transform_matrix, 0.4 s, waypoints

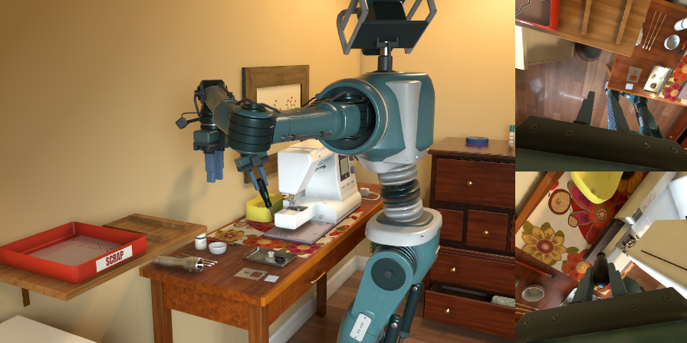R 514 -191 943, -28 -18 -94, -54 -78 31, 25. L 358 328 1095, 1 0 -100, 1 -100 0, 24. Base. Camera -365 1397 1382, 48 -85 -21, -87 -49 -2
right matrix: 0.793 -0.544 -0.275 0.514 -0.598 -0.782 -0.177 -0.191 -0.119 0.305 -0.945 0.943; gripper: 0.025
left matrix: 1.000 0.006 0.006 0.358 0.006 -1.000 -0.005 0.328 0.006 0.005 -1.000 1.095; gripper: 0.024
base: 0.000 0.000 0.000

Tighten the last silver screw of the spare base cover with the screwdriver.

right matrix: 0.074 -0.959 -0.273 0.512 -0.983 -0.025 -0.179 -0.193 0.165 0.282 -0.945 0.941; gripper: 0.000
left matrix: 1.000 0.006 0.006 0.358 0.006 -1.000 -0.005 0.327 0.006 0.005 -1.000 1.095; gripper: 0.025
